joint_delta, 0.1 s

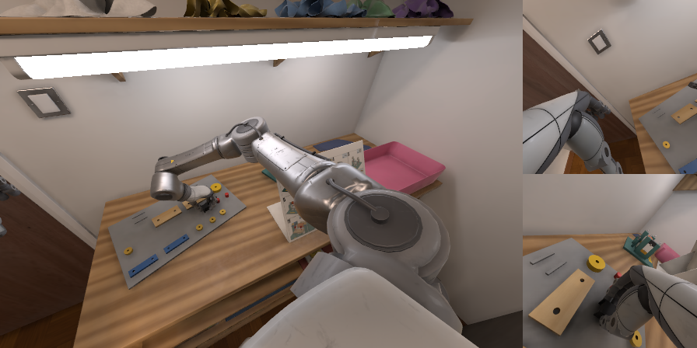R joints 75 37 -90 70 -113 96 -38, 645 -231 30, 0 0 -100, -2 -100 0, 21, tips 16 32 134, 25 69 135, 7 70 135, -11 64 131. L joints 75 57 -53 123 61 -95 77, 635 151 361, 0 0 -100, -100 0 0, 104, tips 9 10 133, 25 -112 135, 6 -113 135, -11 -113 131. Torso joints 746. Base. Head -44 41. Camera 118 -58 652, 54 -53 -66, -70 -72 0

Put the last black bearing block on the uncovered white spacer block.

R500500500501500500500485t503531488i497481493m499488496r500500500 B500500500
